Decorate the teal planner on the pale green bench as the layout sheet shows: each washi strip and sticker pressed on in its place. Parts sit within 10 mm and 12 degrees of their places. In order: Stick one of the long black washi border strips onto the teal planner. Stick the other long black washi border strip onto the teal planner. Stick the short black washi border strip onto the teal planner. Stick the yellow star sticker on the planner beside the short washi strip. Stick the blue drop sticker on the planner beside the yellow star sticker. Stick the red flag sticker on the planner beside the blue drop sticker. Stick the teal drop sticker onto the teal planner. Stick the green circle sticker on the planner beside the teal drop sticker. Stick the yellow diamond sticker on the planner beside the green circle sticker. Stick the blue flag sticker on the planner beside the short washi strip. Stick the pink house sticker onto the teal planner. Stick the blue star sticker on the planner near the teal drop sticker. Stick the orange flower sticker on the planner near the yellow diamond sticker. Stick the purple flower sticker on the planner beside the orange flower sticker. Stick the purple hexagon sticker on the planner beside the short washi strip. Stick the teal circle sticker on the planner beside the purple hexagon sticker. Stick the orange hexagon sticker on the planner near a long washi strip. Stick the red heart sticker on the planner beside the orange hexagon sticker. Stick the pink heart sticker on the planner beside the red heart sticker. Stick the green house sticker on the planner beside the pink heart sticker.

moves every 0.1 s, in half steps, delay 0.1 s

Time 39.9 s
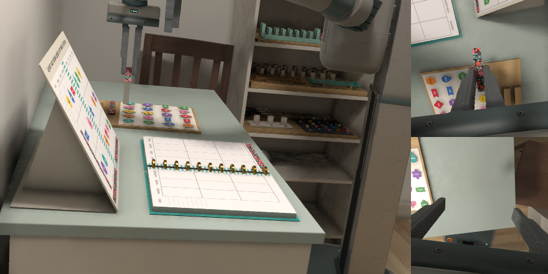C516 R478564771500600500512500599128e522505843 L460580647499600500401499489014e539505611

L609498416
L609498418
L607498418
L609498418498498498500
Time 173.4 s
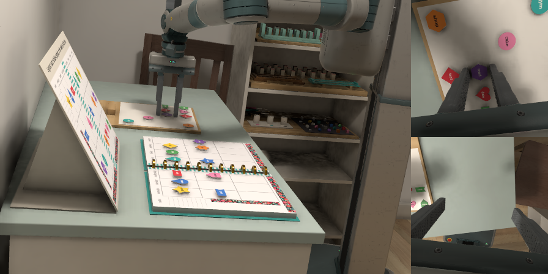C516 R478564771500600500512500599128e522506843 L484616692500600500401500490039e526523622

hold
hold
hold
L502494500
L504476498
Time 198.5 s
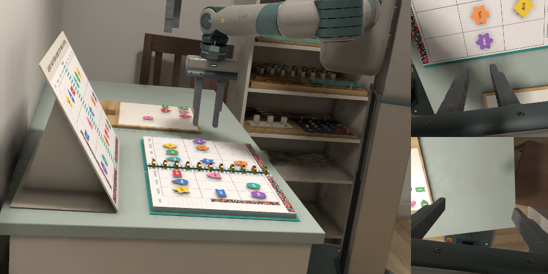C516 R478564771500600500512500599128e522506843 L510607646500600500401500488040e574523589

L447498621
L447498621
L447498621500502500500e380482578
L447498621e385480585
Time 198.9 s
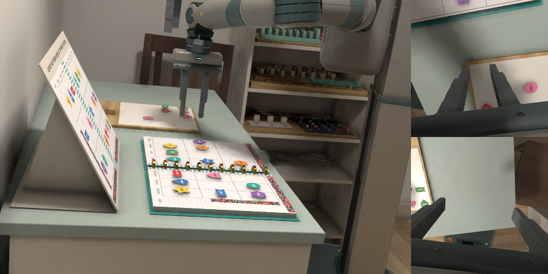C516 R478564771500600500512500599128e522505843 L500607667500600500401500488040e552520599

L447496621
L447496621
L447498621
L450504615502502502500
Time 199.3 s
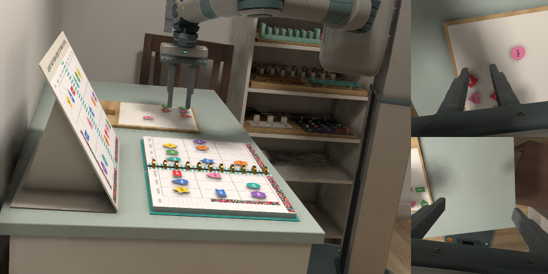C516 R478564771500600500512500599128e522506843 L490607688501600499401501489040e533517615

L458516596
L469526571
L483522540
L494510519
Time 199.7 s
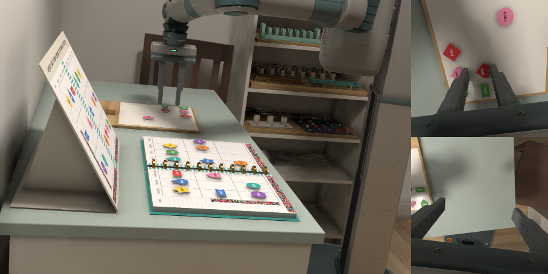C516 R478564771500600500512500599128e522506843 L483610703501600500401500489040e521519629

hold
hold
hold
L502512500
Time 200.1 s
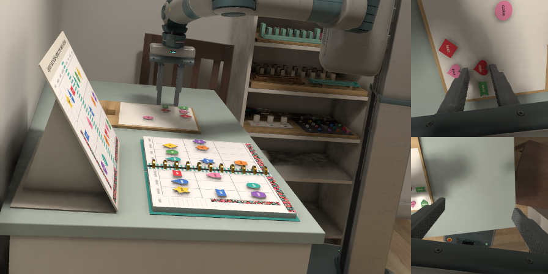C516 R478563771500600500512500599128e522506843 L483611704500600500401500489040e519520631

L502524500
L502528500e493512509
Re497504496 L500520500
hold
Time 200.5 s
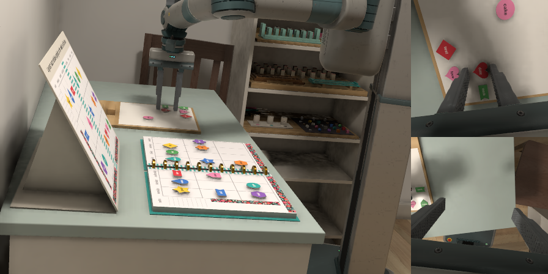C516 R478564771500600500512500599128e522506843 L483615704500600500401500490040e519522631

hold
L502498500
L502498502500500500485
hold
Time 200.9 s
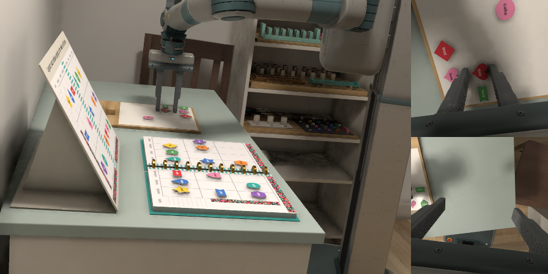C516 R478564771500600500512500599128e522506843 L482616704500600500401500490037e519522631

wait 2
L504494500
L504478498
L509456489
L523446460e529472461
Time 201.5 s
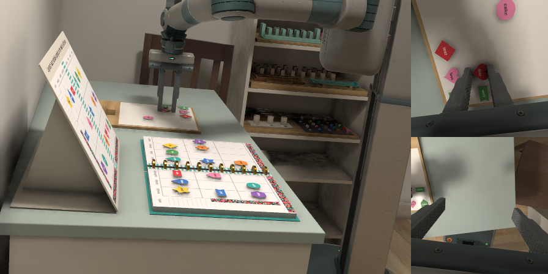C516 R478564771500600500512500599128e522506843 L483615704500600500401500490029e519522631

L541448428500498500500e550472438
L554466400e573484412
L562482385e588496404
L565494381e594502407
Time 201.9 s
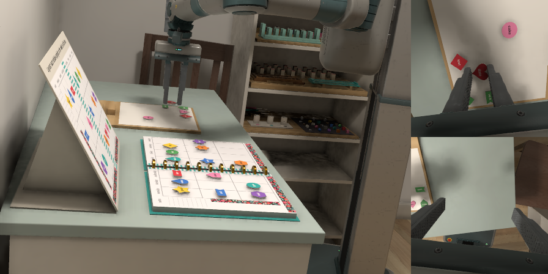C516 R478564771500600500512500599128e522506843 L488607694499600500401499489029e527517621

L563498381e602508410
L563498383
L565498381498498500500
L565498381
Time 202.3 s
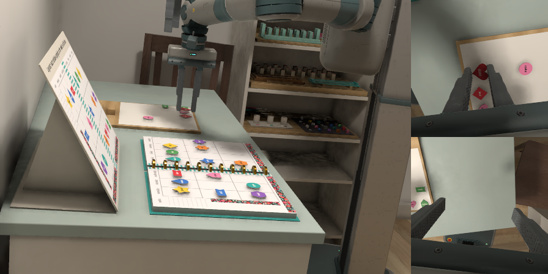C516 R478564771500600500512500599128e522506843 L498606673500600501401500489029e545519604

L565496381
L565498381
L563498381
L563498381
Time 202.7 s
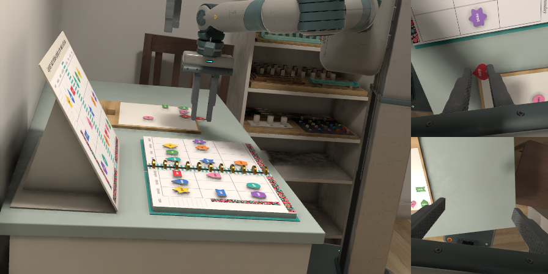C516 R478564771500600500512500599128e522506843 L509606652499600501401499488029e568522592

L565498381498498498500
L565498381
L565500383498498500500
L563506383e614530492
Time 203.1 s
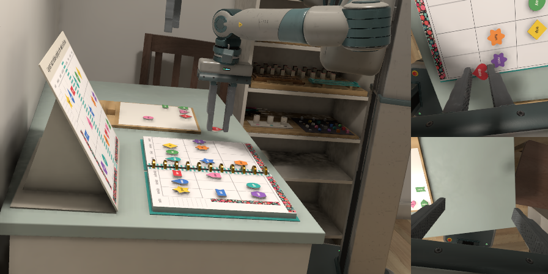C516 R478564771500600500512500599128e522506843 L520606631500600501401500487029e591527585

L560514390
L544530417
L528542449498498500500
L513538477
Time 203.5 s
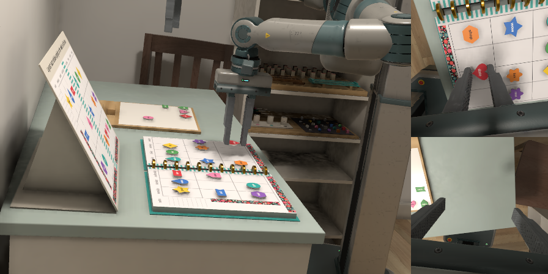C516 R478564771500600500512500599128e522506843 L530609612500600501401500487029e610531584

L505526495
L502510500
hold
hold
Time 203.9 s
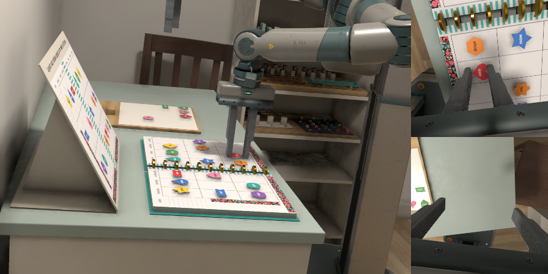C516 R478564771500600500512500599128e522506843 L531615609500600500401500486029e611531584

hold
L502498502
L502498502500500500510
L502498502500500500508
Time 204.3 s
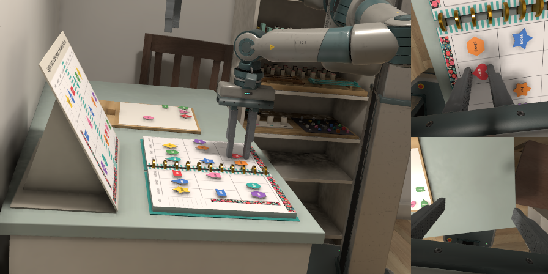C516 R478564771500600500512500599128e522506843 L531615609500600500401500486029e611531584

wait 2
L502496502
L502490502
L502482502
L502480500
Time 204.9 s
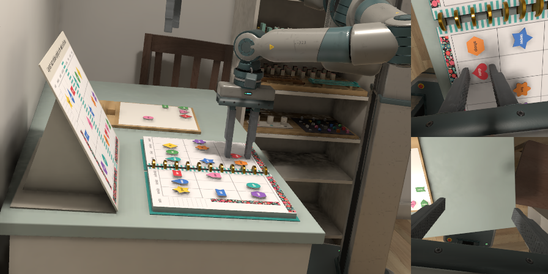C516 R478564771500600500512500599128e522506843 L531614609500600500401500486037e611531584

L502484500
hold
hold
L502496502
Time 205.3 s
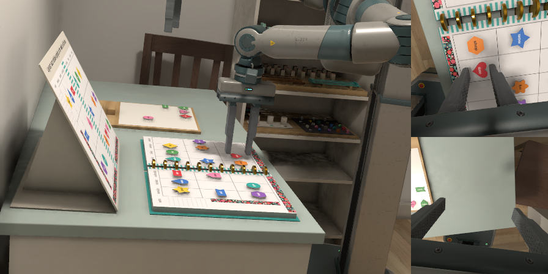C516 R478564771500600500512500599128e522506843 L531612609500600500401500486037e612531584

L502496502500500500469
hold
L502496502
hold
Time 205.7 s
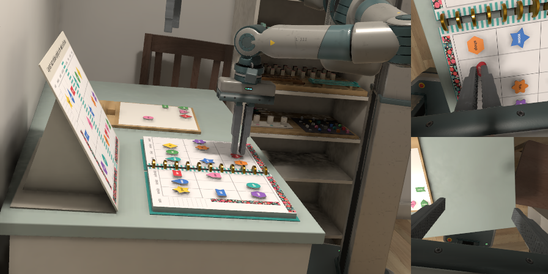C516 R478564771500600500512500599128e522506843 L531612609500600500401500486003e612531584

L502498502
L502502502
L502510500
L504516500
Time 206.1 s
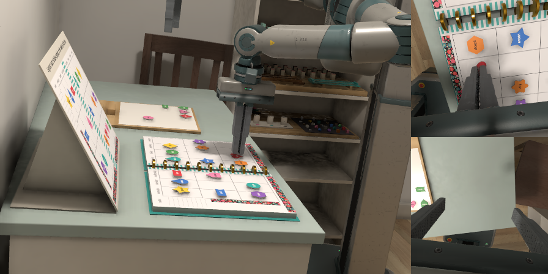C516 R478564771500600500512500599128e522506843 L531612609500600500401500486003e611531584

L504516500
L502510502
hold
hold
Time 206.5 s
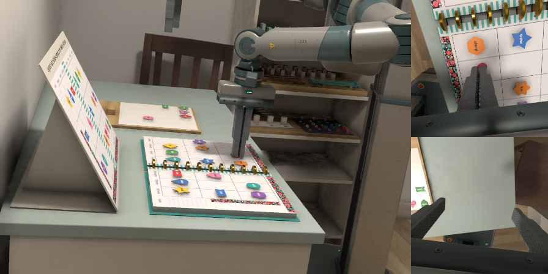C516 R478563771500600500512500599128e522506843 L531614609500600500401500486003e611531584

hold
L499486508
L496466520
L481454554500502500500
L471456591
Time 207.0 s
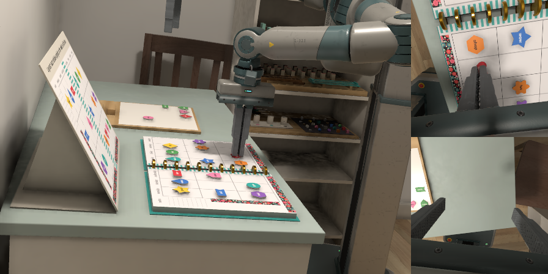C516 R478564771500600500512500599128e522506843 L531612610500600500401500486003e611531584

L462472618
L456486630500502500536
L454494631
L456498632
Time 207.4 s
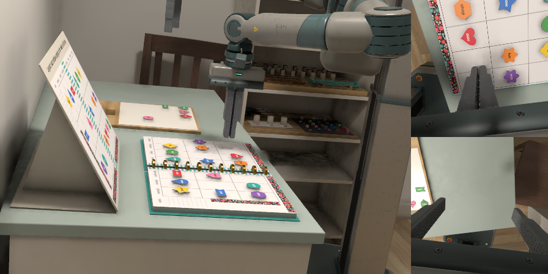C516 R478564771500600500512500599128e522506843 L524607628500600499401500487005e597528584

Re498500496 L456498632e361472534
L456498634e358468543
L456496634502502500500e354468557
L456496634e359474564
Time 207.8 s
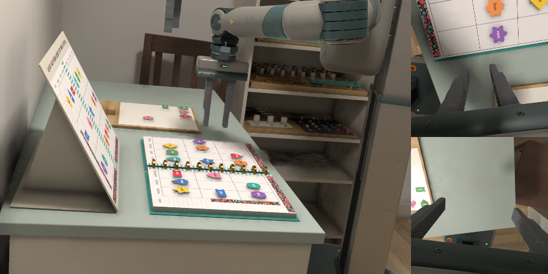C516 R478564771500600500512500599128e522506843 L516607650500600499401500487039e573523590

L456498632e362476574
L456498632
L456498632
L456498634
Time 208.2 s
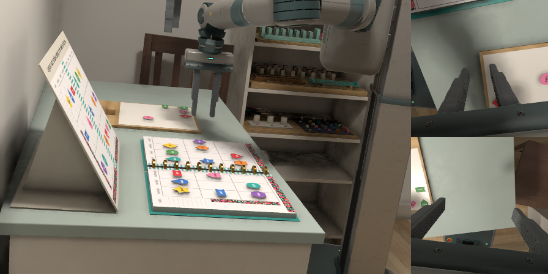C516 R478563771500600500512500599128e522505843 L508607673500600499401500488039e549519602

L456500634500502502500
L456504628e394496610
L463514608e416502595
L474524581502502500500e441510571
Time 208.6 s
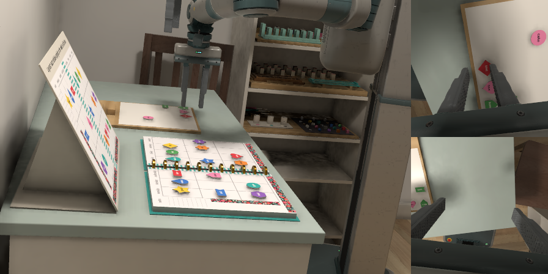C516 R478564771500600500512500599128e522505843 L500607695500600499401500489039e529518619

L486522547
hold
hold
L502498502
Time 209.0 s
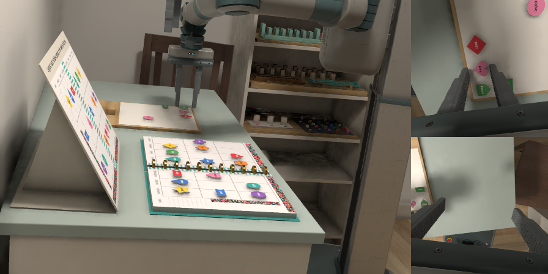C516 R478564771500600500512500599128e522506843 L496611706501600500401501490039e521519629

hold
L502500502
L502512502
L502522500
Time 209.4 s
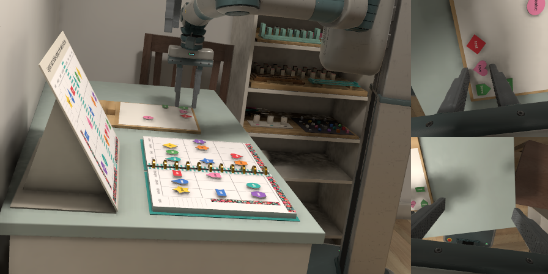C516 R478564771500600500512500599128e522506843 L496611706500600500401500490039e521519628

L502526500
L502520500
L502510502
hold
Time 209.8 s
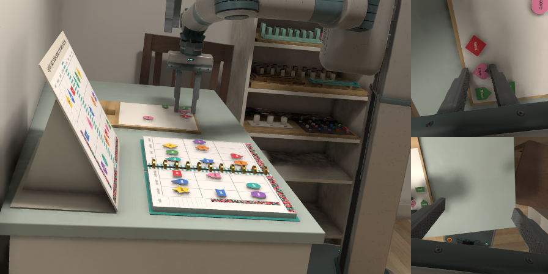C516 R478564771500600500512500599128e522506843 L496615706500600500401500490039e521521629

hold
L502498500500500500485
hold
hold
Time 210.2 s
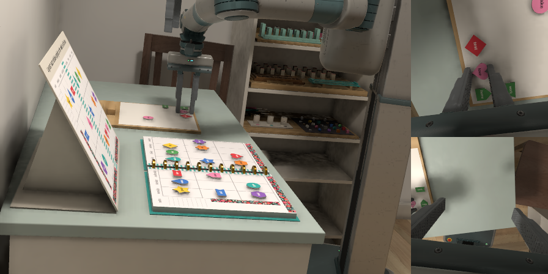C516 R478564771500600500512500599128e522506843 L496616706500600500401500490030e521522629

hold
L502494502
L504478498
L507458491
L519448462500498502500
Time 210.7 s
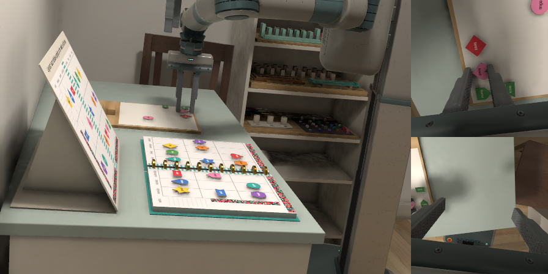C516 R478564771500600500512500599128e522506843 L496614706500600500401500490029e521521629

L530448431
L542466400e577484415
L548480385
L551494381
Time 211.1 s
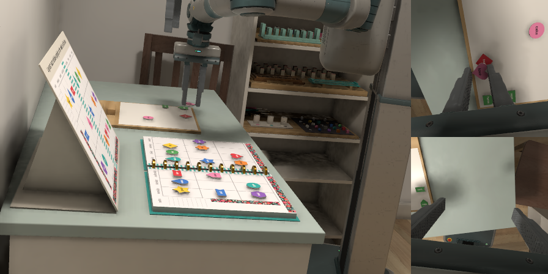C516 R478564771500600500512500599128e522506843 L501607693499600500401499489029e529518618

L551496381498498498500
L549498381
L549498381
L551498381
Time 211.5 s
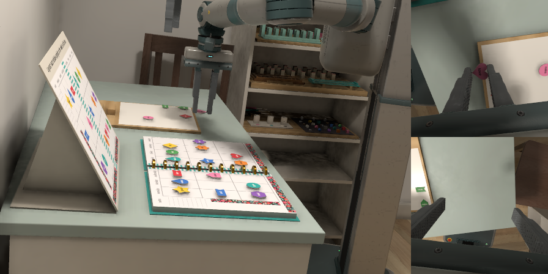C516 R478564771500600500512500599128e522506843 L509606672500600500401500488029e548519602

L551498379
L551498379
L551498379498498500500
L551498381
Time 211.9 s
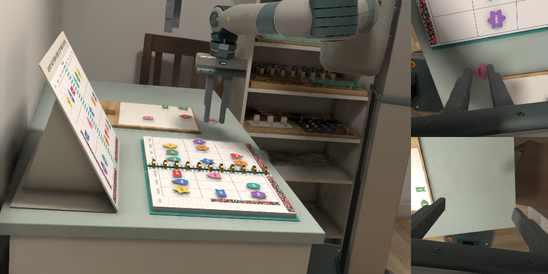C516 R478564771500600500512500599128e522506843 L518606651500600501401500488029e571524590

L549500381
L548506383
L545518391498498500500
L534532418
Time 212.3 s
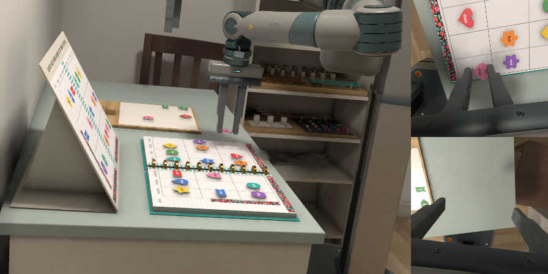C516 R478564771500600500512500599128e522506843 L526607631500600500401500487029e594528585

L522542450e538512499
L511536479
L505524495
L502510500
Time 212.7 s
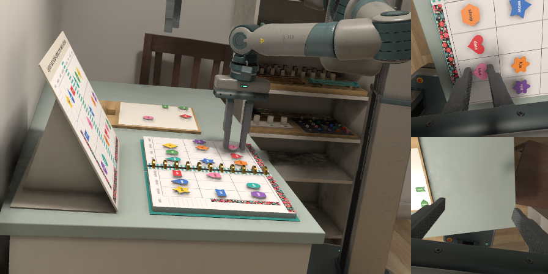C516 R478564771500600500512500599128e522506843 L529614622500600500401500486029e604530584

hold
hold
hold
hold
L502498502500500500510
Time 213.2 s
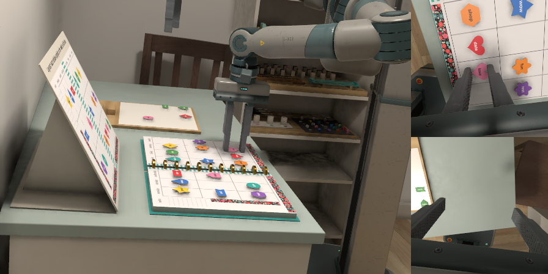C516 R478564771500600500512500599128e522506843 L529615621500600500401500486029e604530584

L502498502500500500508
hold
hold
L502492502
L502484502
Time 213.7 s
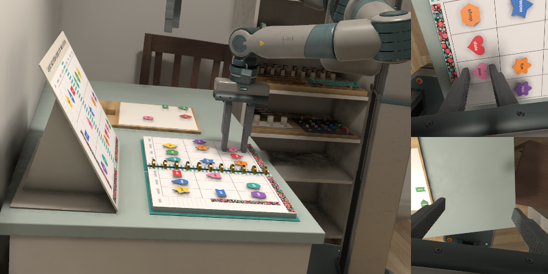C516 R478564771500600500512500599128e522506843 L529615622500600500401500486037e604530584

L502480502
L502482502
L502488502500500500469
L502492502
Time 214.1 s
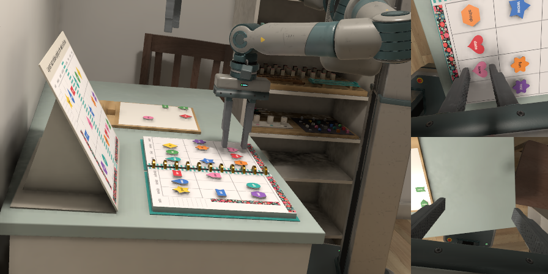C516 R478564771500600500512500599128e522506843 L529612622500600500401500486037e604530584

hold
L502500500
L502508500
L502516500
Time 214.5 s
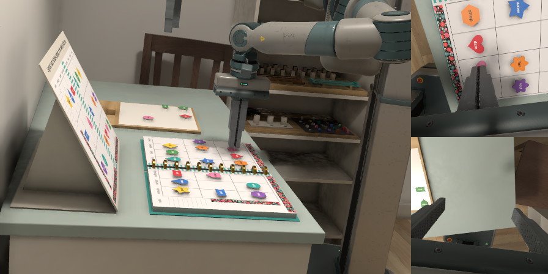C516 R478564771500600500512500599128e522506843 L529612622500600500401500486003e604530584

L502518502
hold
hold
hold
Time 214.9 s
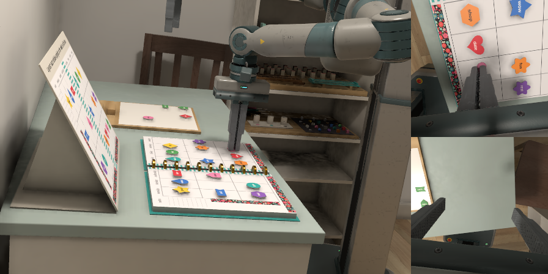C516 R478563771500600500512500599128e522506843 L529614622500600499401500486003e604530584

hold
L501486508
L498466520
L483454554
L471456591
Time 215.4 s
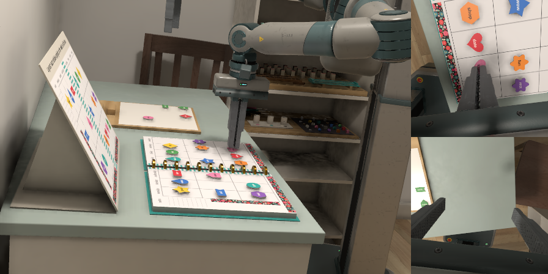C516 R478564770500600500512500599128e522506843 L529611623500600500401500486003e603530584

L460472618500502500500
L456486630500502500538
Re498500496 L454496631e357468533
L456498632502502500500
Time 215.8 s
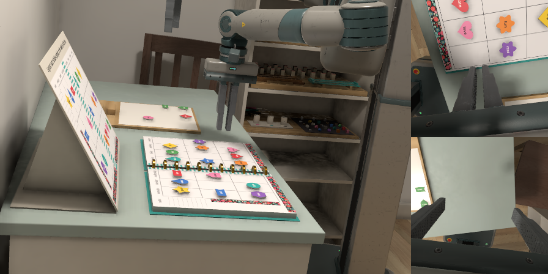C516 R478564771500600500512500599128e522506843 L522607643500600499401500487027e587526586

L456496632
L458496632
L456498634
L456498634e361478586
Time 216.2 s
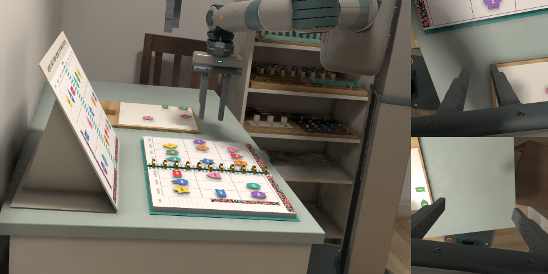C516 R478564771500600500512500599128e522506843 L514607665500600500401500488041e562521594

L456498634500502500500e366476593
L454496633
L456498632
L456498632
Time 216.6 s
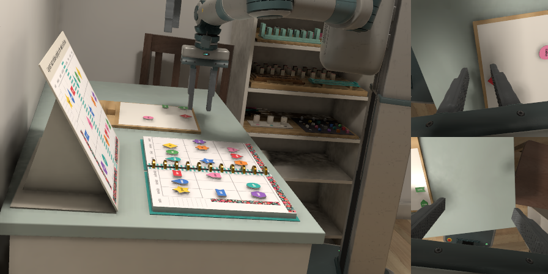C516 R478564771500600500512500599128e522505843 L505607688500600499401500488041e538517610

L456500632e404498611
L456504630502502502500e414500612
L465516609e432508599
L474526581e450516577
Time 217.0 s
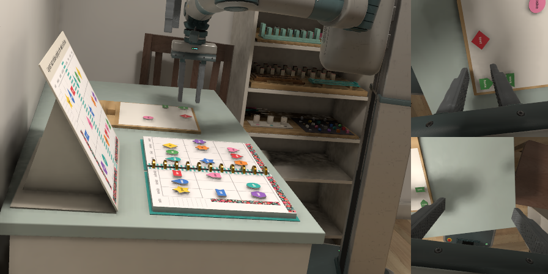C516 R478564771500600500512500599128e522505843 L497607710500600499401500489041e521516630

L486522547
hold
hold
hold
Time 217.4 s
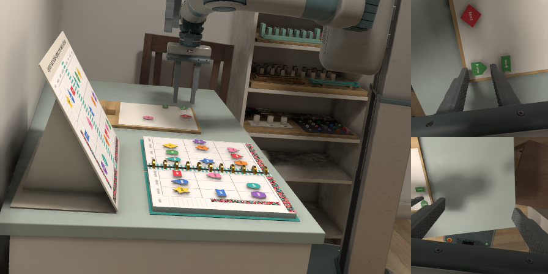C516 R478564771500600500512500599128e522505843 L494611718500600499401500489041e514518640

hold
L502512500
L500524500
L500528498
